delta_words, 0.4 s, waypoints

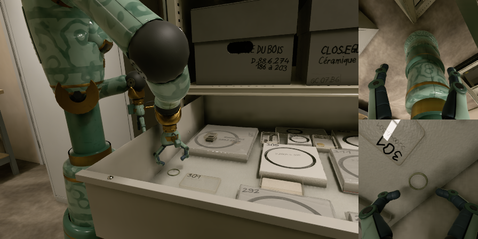R -38 294 560, 0 100 0, -92 0 -39, 46, tips 0 -29 85, 0 28 85. L -146 253 727, 0 100 0, 36 0 -93, 83, tips 0 50 96, 0 -49 97. Camera 323, -2 29 96, 100 7 0

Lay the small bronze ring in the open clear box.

R down 33 ccw 1 close 1t500501499i500500501 L right 0
